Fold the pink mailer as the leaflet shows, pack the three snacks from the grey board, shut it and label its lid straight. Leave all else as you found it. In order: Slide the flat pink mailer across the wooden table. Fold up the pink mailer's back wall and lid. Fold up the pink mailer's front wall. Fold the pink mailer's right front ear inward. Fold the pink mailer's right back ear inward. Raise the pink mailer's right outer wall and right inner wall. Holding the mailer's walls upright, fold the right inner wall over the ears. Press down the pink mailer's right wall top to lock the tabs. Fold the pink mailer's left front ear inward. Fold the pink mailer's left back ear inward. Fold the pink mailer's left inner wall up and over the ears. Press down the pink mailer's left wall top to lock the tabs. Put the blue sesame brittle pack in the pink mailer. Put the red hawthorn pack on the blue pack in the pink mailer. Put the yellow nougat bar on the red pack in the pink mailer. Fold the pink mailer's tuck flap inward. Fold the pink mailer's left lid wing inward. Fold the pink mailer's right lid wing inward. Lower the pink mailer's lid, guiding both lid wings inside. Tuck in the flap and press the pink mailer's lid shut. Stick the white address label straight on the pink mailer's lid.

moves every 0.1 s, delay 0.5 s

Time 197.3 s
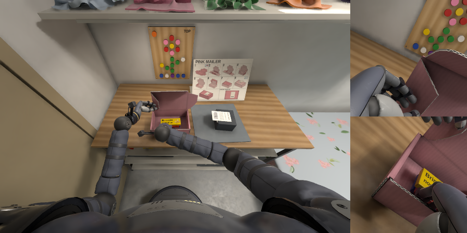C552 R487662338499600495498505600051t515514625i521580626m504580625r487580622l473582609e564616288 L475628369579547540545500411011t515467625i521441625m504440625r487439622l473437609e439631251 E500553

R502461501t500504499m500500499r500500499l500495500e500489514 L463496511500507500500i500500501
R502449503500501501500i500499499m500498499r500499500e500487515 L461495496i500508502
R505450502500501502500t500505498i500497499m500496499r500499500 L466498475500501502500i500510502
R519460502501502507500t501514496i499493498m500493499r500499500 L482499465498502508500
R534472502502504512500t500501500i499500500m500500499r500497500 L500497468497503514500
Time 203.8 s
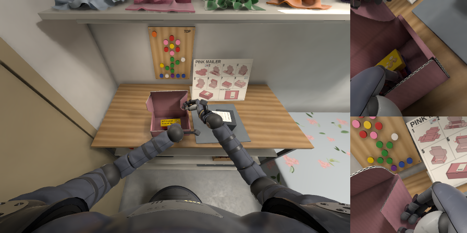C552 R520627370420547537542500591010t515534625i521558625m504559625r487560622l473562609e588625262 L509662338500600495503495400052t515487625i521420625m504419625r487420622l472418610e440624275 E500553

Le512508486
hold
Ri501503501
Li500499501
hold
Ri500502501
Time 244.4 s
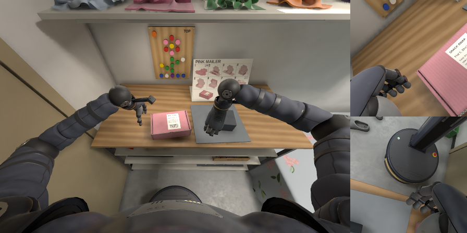C552 R557622334515586548472550418073t515503624i521590625m504591625r487591622l473591609e620571294 L462620344500599483497483402073t515497624i521409625m504410625r487410622l473410609e396591287 E500553

R499500500
hold
hold
hold
hold
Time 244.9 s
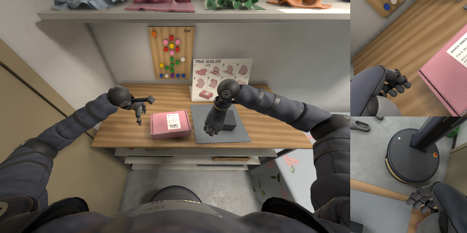C552 R557622334516586548472550418073t515503624i521590625m504591625r487591622l473591609e619571294 L462621344500599483497483401073t515497624i521409625m504410625r487410622l473410609e396591287 E500553

hold
hold
hold
hold
hold
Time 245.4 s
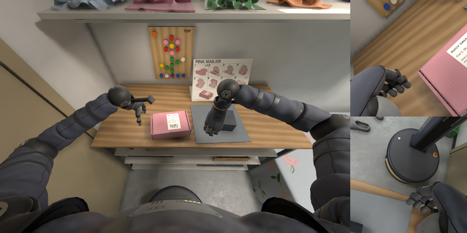C552 R556622334516586548472550418073t515503624i521590625m504591625r487591622l473591609e619571294 L462621344500599483497483401073t515497624i521409625m504410625r487410622l473410609e396591287 E500553

hold
hold
hold
hold
hold
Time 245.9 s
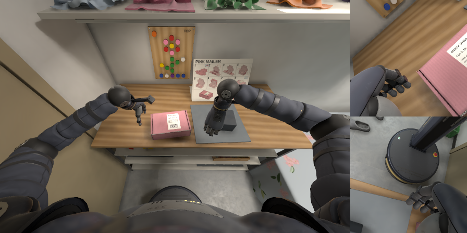C552 R556622334516586548472550418073t515503624i521590625m504591625r487591622l473591609e619571294 L462621344500599483497483401073t515497624i521409625m504410625r487410622l473410609e396591287 E500553

done
